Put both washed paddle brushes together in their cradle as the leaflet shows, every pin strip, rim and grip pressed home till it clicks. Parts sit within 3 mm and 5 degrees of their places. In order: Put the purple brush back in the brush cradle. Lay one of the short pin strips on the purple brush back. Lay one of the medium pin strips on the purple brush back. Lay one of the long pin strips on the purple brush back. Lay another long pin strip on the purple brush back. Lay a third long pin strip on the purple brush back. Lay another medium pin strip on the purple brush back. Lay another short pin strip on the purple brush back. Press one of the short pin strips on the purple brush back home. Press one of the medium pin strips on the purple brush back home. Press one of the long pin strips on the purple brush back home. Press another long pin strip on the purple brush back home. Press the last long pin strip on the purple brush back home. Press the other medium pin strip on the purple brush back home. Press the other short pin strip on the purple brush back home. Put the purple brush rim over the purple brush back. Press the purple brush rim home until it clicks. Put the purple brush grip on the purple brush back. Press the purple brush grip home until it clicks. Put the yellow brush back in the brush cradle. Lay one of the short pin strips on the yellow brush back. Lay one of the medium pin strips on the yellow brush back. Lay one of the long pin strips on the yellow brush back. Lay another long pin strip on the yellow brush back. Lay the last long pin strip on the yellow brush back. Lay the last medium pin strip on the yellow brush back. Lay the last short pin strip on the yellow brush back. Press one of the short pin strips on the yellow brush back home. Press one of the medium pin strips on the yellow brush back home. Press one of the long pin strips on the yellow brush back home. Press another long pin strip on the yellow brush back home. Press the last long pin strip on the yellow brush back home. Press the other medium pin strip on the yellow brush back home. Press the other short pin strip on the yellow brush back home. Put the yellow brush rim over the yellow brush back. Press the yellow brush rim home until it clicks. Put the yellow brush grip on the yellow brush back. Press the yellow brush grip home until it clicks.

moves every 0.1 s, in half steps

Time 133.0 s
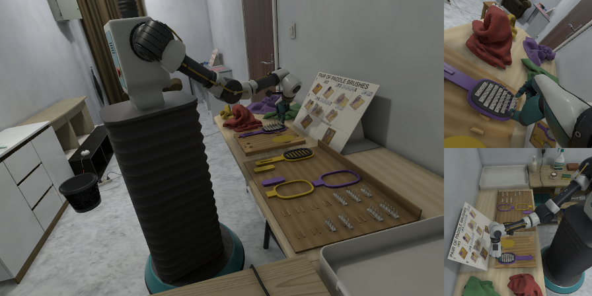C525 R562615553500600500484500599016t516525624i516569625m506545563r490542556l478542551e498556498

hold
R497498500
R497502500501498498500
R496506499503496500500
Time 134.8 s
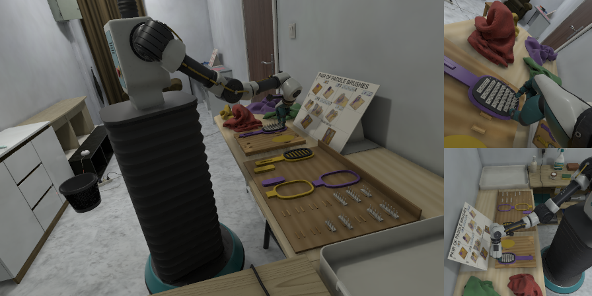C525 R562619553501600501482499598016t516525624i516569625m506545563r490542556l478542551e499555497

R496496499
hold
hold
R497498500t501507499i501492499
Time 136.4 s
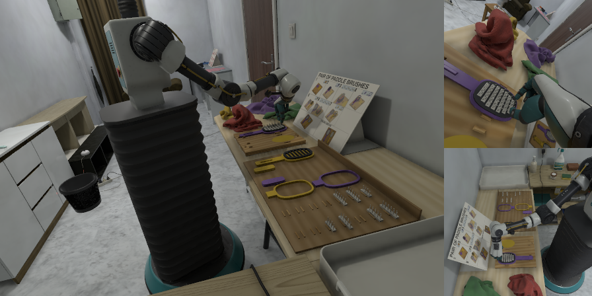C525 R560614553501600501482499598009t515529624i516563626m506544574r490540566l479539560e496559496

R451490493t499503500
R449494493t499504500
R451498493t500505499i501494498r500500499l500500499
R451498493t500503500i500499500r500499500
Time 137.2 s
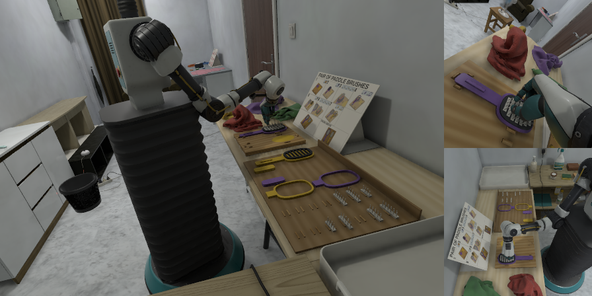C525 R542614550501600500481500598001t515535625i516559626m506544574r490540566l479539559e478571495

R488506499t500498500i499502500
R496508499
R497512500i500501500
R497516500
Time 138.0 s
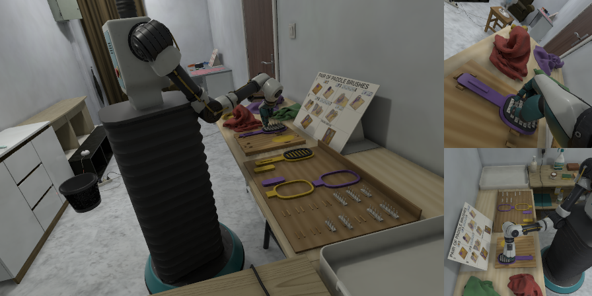C525 R541616550501600501481500598004t515532625i516559625m506544574r490540566l479539559e477571494

R497522498t500502499i499503501
R497512498t500503499
R498502499
R498492499
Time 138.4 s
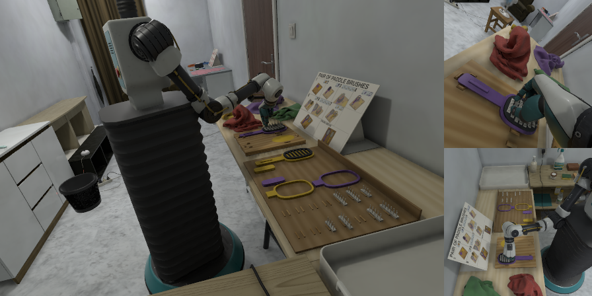C525 R541616549501600500481500598004t515533624i516560625m506544574r490540566l479539559e477572494

R499486502t501502500
R502484501t501500500
R508488503t500499500i500499500
R515494503
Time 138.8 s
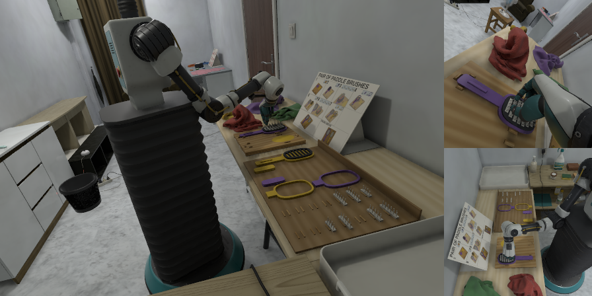C525 R541614549500600500481500598003t516534624i515561626m506544574r490540566l479539559e478571495

R515502503
R510510503
R502514501
R497516500
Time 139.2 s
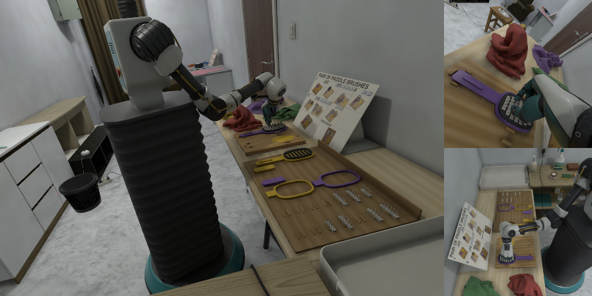C525 R544616550500600500481500598003t515533624i516559625m506544574r490540566l479539559e480570495

R496520499
R497524498i500502500
R497526498
R497528498t500500501
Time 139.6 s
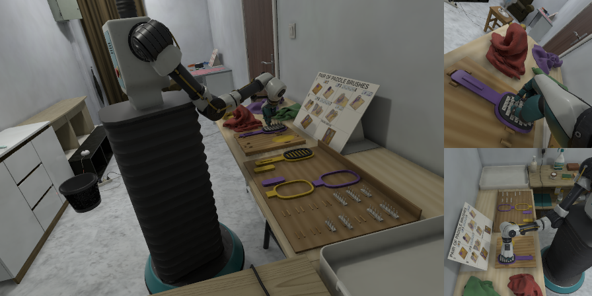C525 R544616550501600501481499598003t515533624i516559625m506544574r490540566l479539559e481570495

R497522498i500501500
R497512498t500506499i500494499m500500499r500500498
R496502499t501512496i502487496m500500497r500500497l501500498
R496492499t501513495i502486495
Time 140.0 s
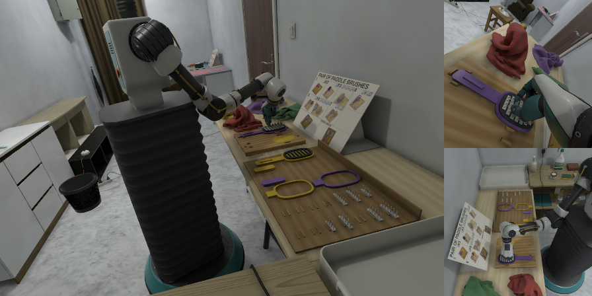C525 R544616550501600500481500598000t515537623i516554624m506544573r490540565l479539559e480570495

R499486502t501507498i501495498m500500497r500500497l501500497
R502482501t499493503i498509503m500500502r500500502l500500502
R508488503m500500502r500500502l500500502
R515494503t500494502i499507502l500500503
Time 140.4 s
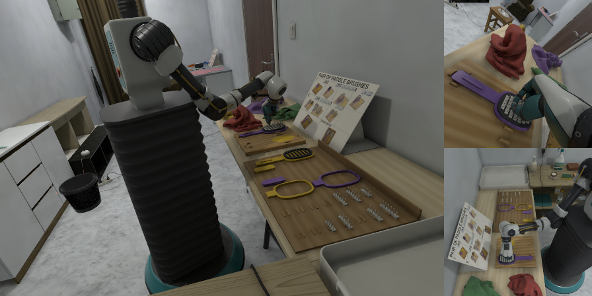C525 R545614550500600500481500598000t515536624i516558625m506544573r490540565l479539559e481569495

R517502504t500497500m500500501r500500501
R509508501
R502514501
R499516502
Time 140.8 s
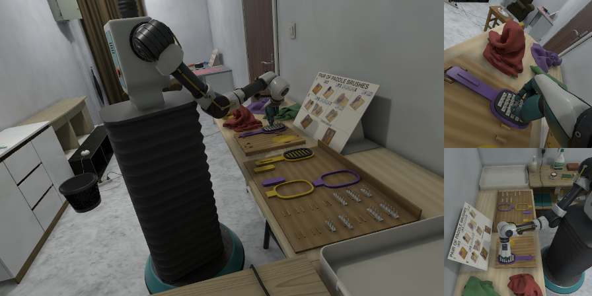C525 R548616551500600500481500598004t515533624i516560625m506544574r490540566l479539560e484568495

R496520499
R496524499
R496526499i499502501
R496528499t499502500
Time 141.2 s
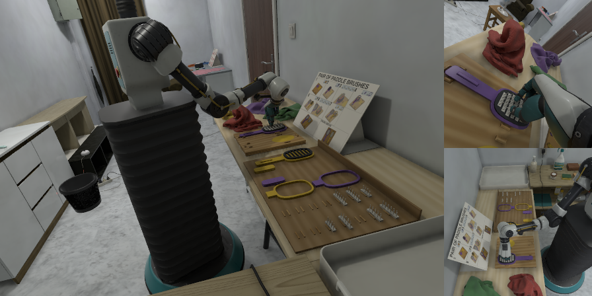C525 R548616551501600500481500598004t515532624i516558625m506544574r490540566l479539560e484567495

R496522499i499503501
R497512498i499504501
R498502499t499503500i499504501
R497494500i499504501
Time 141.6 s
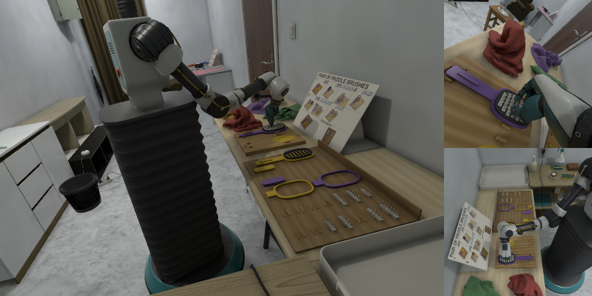C525 R548616551500600500481500598003t515534625i516560626m506544574r490540566l479539560e484568495

R497488500
hold
Rt500499500i500499500
Rt501499500
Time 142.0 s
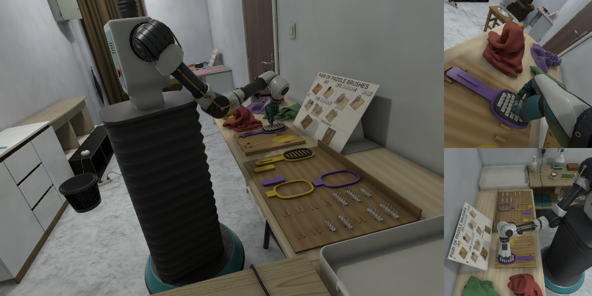C525 R548615551500600500481500598003t514535625i515562626m506544574r490540566l479539560e484568495

hold
R499496502i500499499
R510496503t500499500
R521494505
R518500505
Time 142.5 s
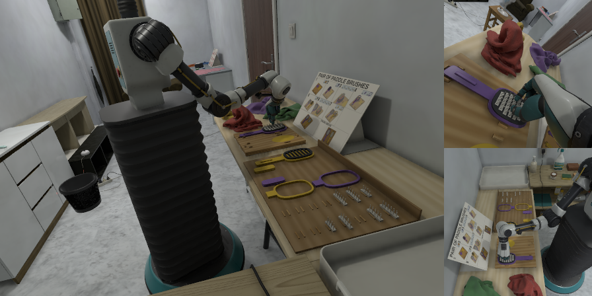C525 R550615551500600500481500598004t515533625i516560625m506544574r490540566l479539560e486566495

R506510502
R500516500
R497516500
R496522499
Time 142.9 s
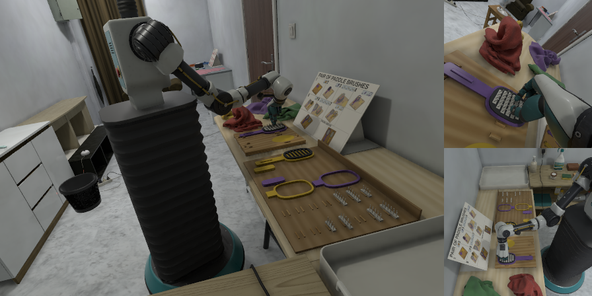C525 R552616551501600500481500598004t515532625i516559625m506544574r490540566l479539560e488565496

R496526499i500501501
R497526500
Rt499502500
R497518498i499503501
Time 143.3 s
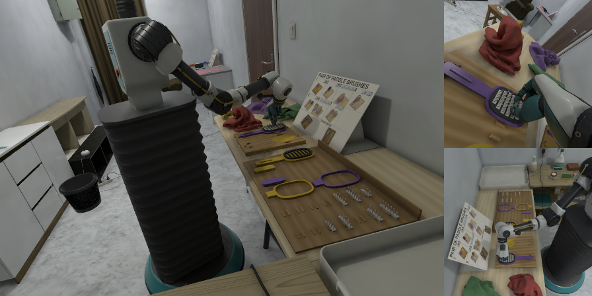C525 R552616552501600500481500598004t516532625i516558625m506544574r490540566l479539560e488565496

R497508498
R497498498i499503501
R497490500t499502499
R499486502
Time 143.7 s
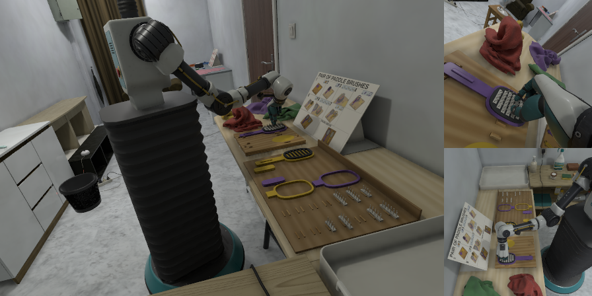C525 R552616551500600500481500598003t515534624i515561626m506544574r490540566l479539560e488565495

R503484502t500499500
R510490503i500499499
R517496504
R512506504
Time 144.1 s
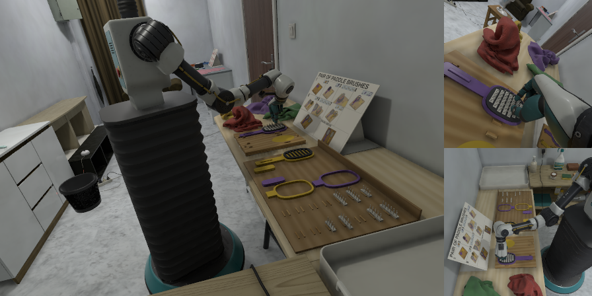C525 R554614552500600500481500598003t515534624i516560625m506544574r490540566l479539560e490563496

R506512502
R500516500
R497516500
R496522499
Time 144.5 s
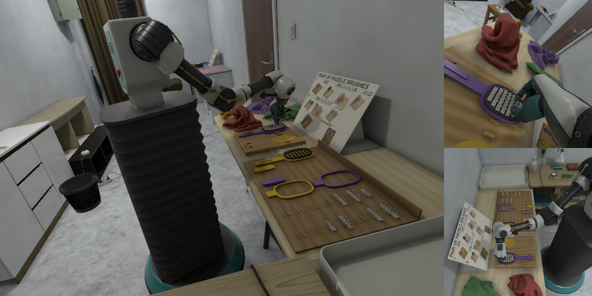C525 R555616552501600500481500598004t515533624i516559625m506544574r490540566l479539560e491562496

R496526499
R498526499
Ri500502501
R497518498t499502500i499503501
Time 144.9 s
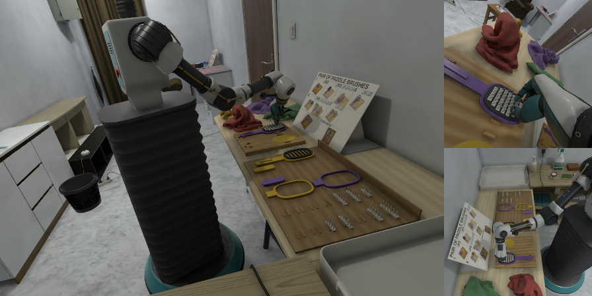C525 R555616552501600500481500598004t516532624i516559625m506544574r490540566l479539560e492562496

R497506498
R496498499i499503501
R497490500
R499484502i499503501
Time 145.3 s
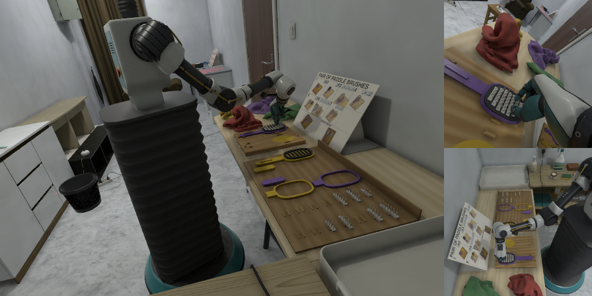C525 R555616552500600500481500598004t515534624i515561626m506544574r490540566l479539560e491563496

R503484502i500501500
R510490503t500499500i500499500
R516498502i500498499
R513504502
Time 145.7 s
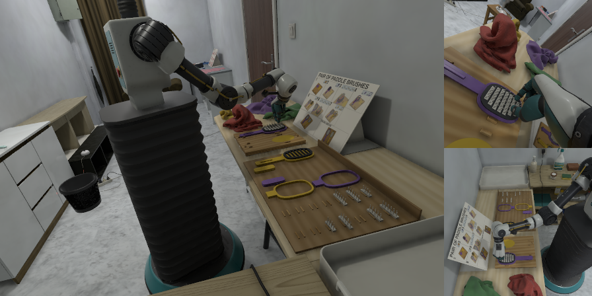C525 R557614552500600500481500598004t515533624i515561626m506544574r490540566l479539560e494560497

R506512502
R500516503
R497516500
R496522499
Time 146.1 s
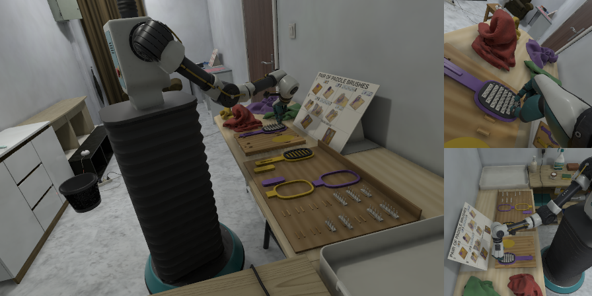C525 R559616553501600500481500598004t515532625i516559625m506544574r490540566l479539560e495559497

R496526499i500502501
R496526499t499502500
Ri499503501
R497518498
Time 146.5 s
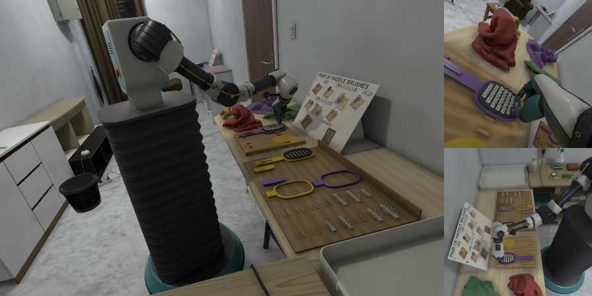C525 R559616553501600500481500598004t516532625i516558625m506544574r490540566l479539560e496558497

R496506499t499503499i499504501
R496498499t499503499
R497490500
R499484502t499501500i499503501
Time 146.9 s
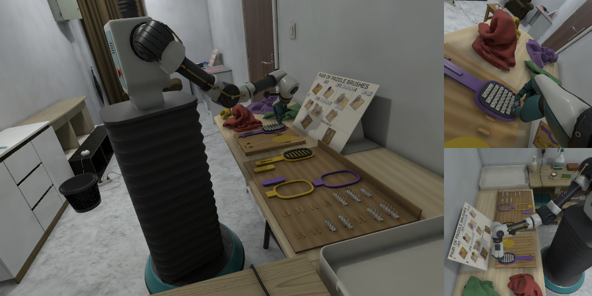C525 R559615553500600500481500598003t515535624i515561626m506544574r490540566l479539560e495559497

R503484502t500499500i500501500
R510490503i500499500
R515498503
R512504504i500499500
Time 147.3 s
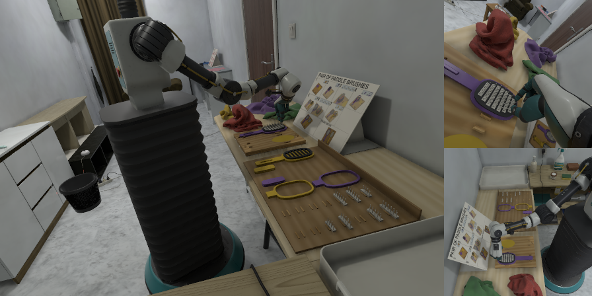C525 R562614553500600500481500598004t515534624i515561626m506544574r490540566l479539560e498557497

R506512502
R500516500
R496518499
R497522498
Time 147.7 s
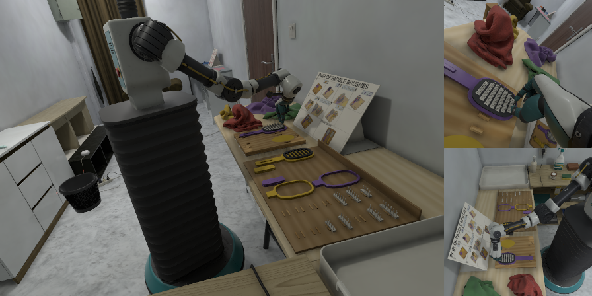C525 R562616554501600501481499598004t515533624i516559625m506544574r490540566l479539560e499554498

R496526495i500501500
R496526495
R496524495
R496516495
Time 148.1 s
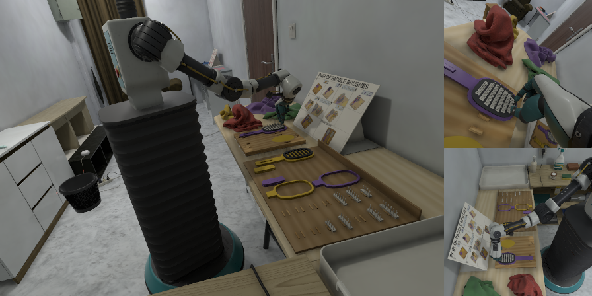C525 R562616554501600501481499598004t515532624i516559625m506544574r490540566l479539560e500554498

R496504495t500506499i500496499m500499499r500500499l500501499
R496496495t501511497i501491497m500500497r500500497l500500497
R495486497t502514496i502487496
R496478499t501510497i501493498m500500497r500500497l501500497
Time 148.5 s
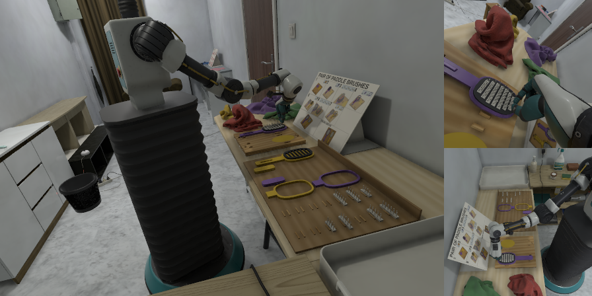C525 R563615553500600500481500598000t515539623i517550622m506544571r490540563l479539557e499555497

R493474503t500495501i499509503m500500502r500500502l500500502
R496482502500500500500m500499503r500500502l500500502
Rt500494502i499508502l500500503
R497496500r500500502
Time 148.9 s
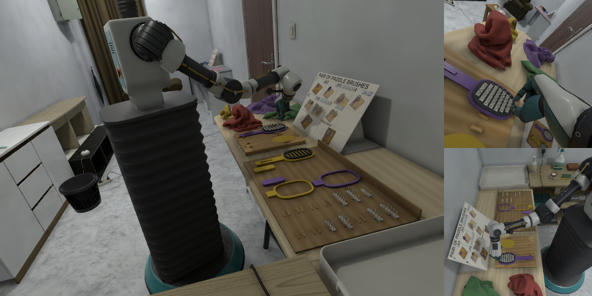C525 R562613553500600500481500598003t515533624i516560625m506543574r490540565l479539559e498556498

hold
hold
R497484498t500489500i499512500
R498472489t500486500i499515500
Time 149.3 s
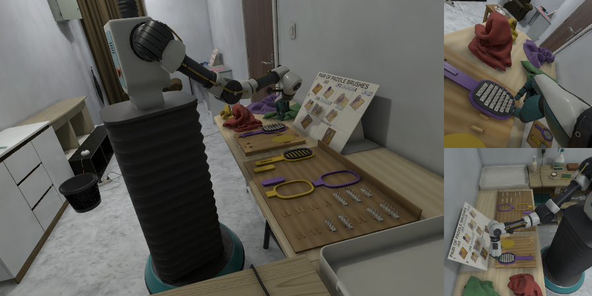C525 R562611553500600500481500598012t515528625i515566625m506543574r491540566l479539560e498556497

R501472464
R499482436
R499490404i500501500
R500492385
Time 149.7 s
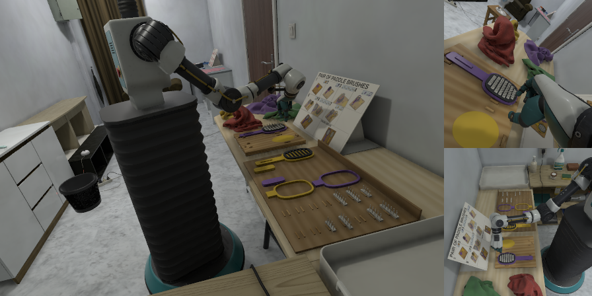C525 R562608541501600500481500598025t515519625i515575625m506543574r491540566l479539560e497562489

R501494374
R503496367
R501498366
R501498366
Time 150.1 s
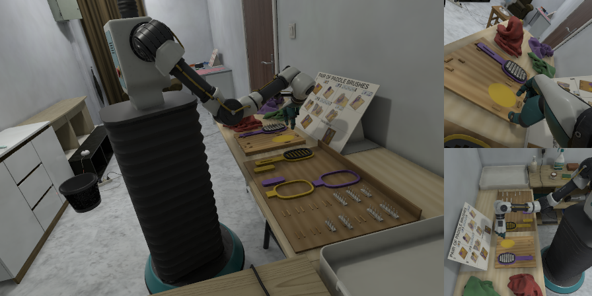C525 R564608514501600500481500598025t515519625i515575625m506543574r491540566l479539560e496568467

R501498366
R503498365
R503498365
R503496365
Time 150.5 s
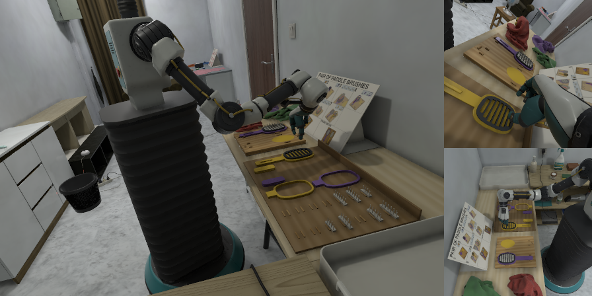C525 R565608486501600500481500598025t515519625i515575625m506543574r491540566l479539560e496566442

R501496366
R501496366
R500498365
R501498366
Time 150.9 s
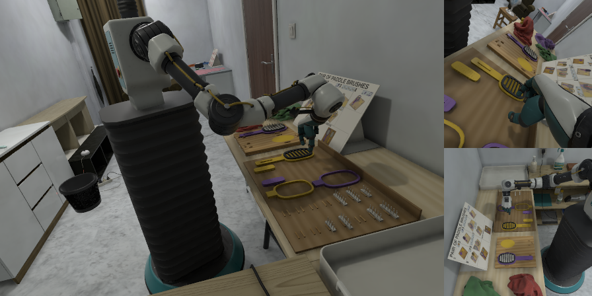C525 R566608454500600500481500598025t515519625i515575625m506543574r491540566l479539560e495556420

R501504371
R502512379
R500526402
R500536427
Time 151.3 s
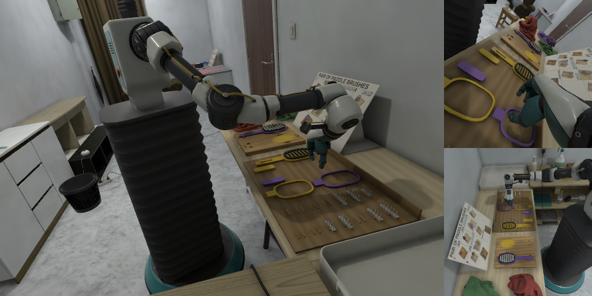C525 R567612431500600501481499598025t515519625i515575625m506543574r491540566l479539560e497548412

R499542460
R499540484
R497530498
R497516500
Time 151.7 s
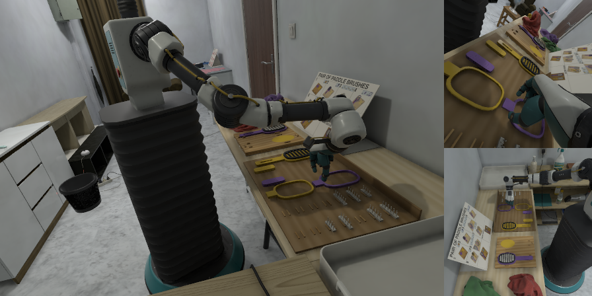C525 R567620427500600501481499598025t515519625i515575625m506543574r491540566l479539560e500549417

R496504502
hold
hold
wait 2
R498494503
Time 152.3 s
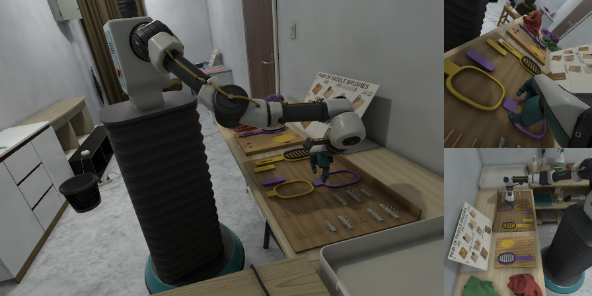C525 R567621427500600500481500598025t515519625i515575625m506543574r491540566l479539560e500550418

hold
hold
hold
R496506502
R496514502
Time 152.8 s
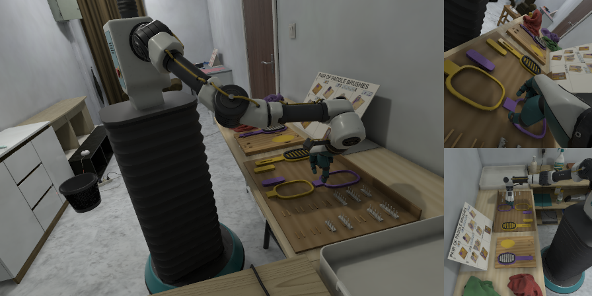C525 R567622427500600500481500598025t515519625i515575625m506543574r491540566l479539560e500550419

R495520504
R495520504
R496520502
R498516503
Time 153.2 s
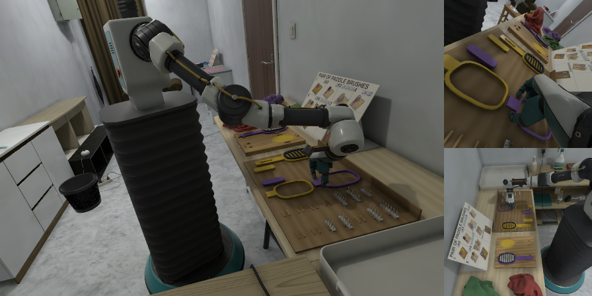C525 R567627427500600500481500598025t515519625i515575625m506543574r491540566l479539560e503551423

R495512504
R496504502
Rt500506500i500495500
hold
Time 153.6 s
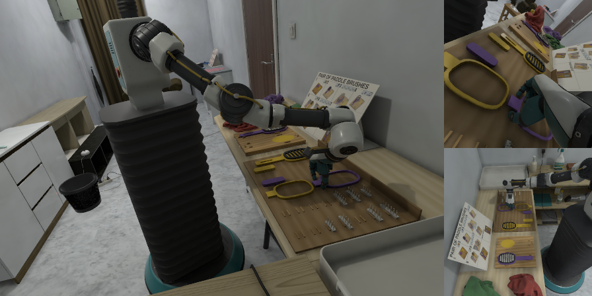C525 R567628427500600500481500598023t515520625i515573625m506543574r491540566l479539560e504551425

Rt500506500
Rt500507499i500495500
Ri500495500
Rt500507499i500495500
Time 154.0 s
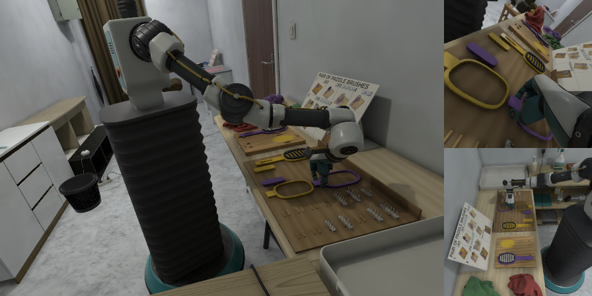C525 R567628427500600500481500598014t515526624i515568625m506543574r491540566l479539560e504550425

Ri500495500
Rt500499500i500499500
Rt500505499i501493498m500500499r500501499l500500499
Rt501512497i502487496m500500497r500500497l500500497
Rt501517496i502483495l501500497
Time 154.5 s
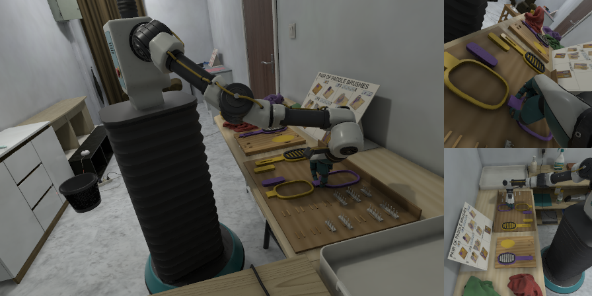C525 R567628427500600500481500598012t515528624i515566625m507543572r491540565l479539558e504550425

Rm500500497r500500497
Rt501516495m500500497r500500497l501501497
Ri503484495m500500497
Rm500500497r499500497l500500498
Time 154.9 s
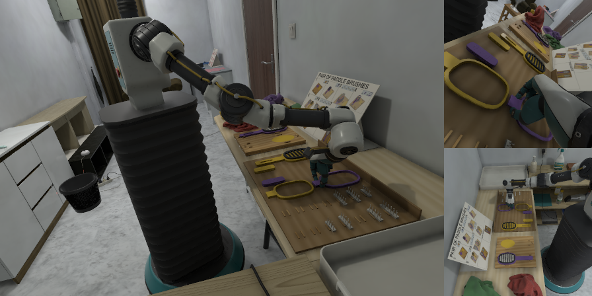C525 R567628427500600500481500598011t515528624i515566625m507543569r491540561l479540555e504550425

Rm500500497r499500497l500500498
R493492503
R493478503m500500497r500501497l500501498
R496454499
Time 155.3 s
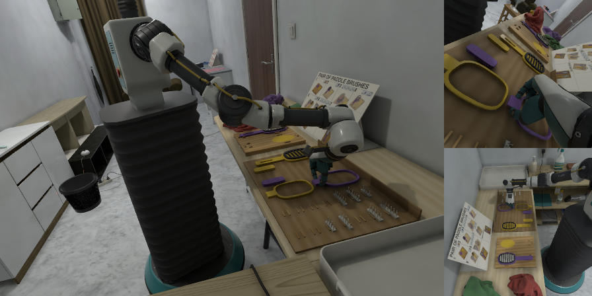C525 R567626427500600500481500598011t515528624i516566625m507543565r490540558l479540552e503551423

R497432500
R495426504m500501499r500501499l500501499
R495436504
R494454501
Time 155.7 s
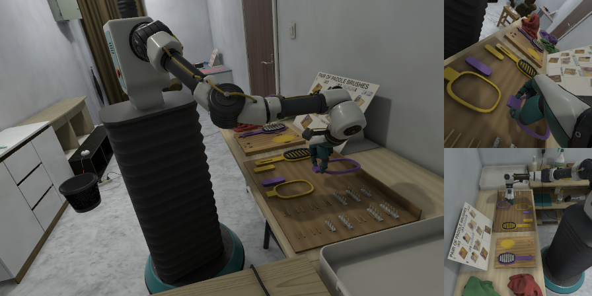C525 R567614427500600500481500598012t515528624i516566625m507544563r490541557l478541551e498548413

R497470500m500501499r500502499
R499482502
hold
hold
hold
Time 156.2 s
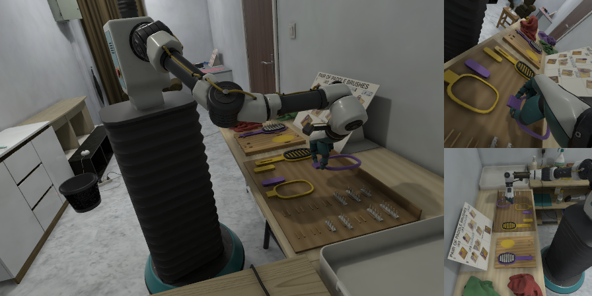C525 R567610427500600500481500598012t515528624i516566625m507545563r490543556l478542551e497546411

B500501500
B499508496
R496496502 B499522489
B499538481
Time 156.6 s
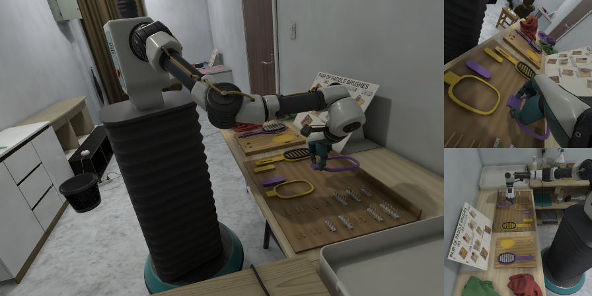C525 R564611428500600501483499598012t515528624i516566625m507545563r490543556l478542551e493546413

B498549476
B498556473
B498557472
B498550475
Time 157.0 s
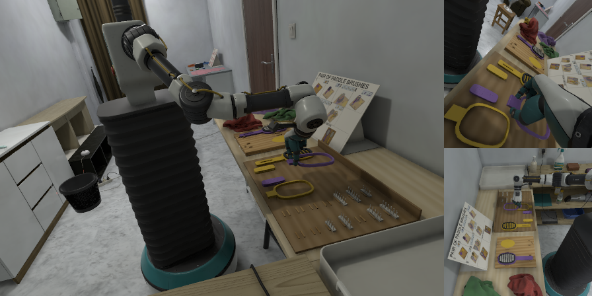C525 R546609438501600500490500600012t515528624i516566625m507545563r490543556l478542551e475546427

B498541480
Rt503516496i502485496 B499526487
hold
hold
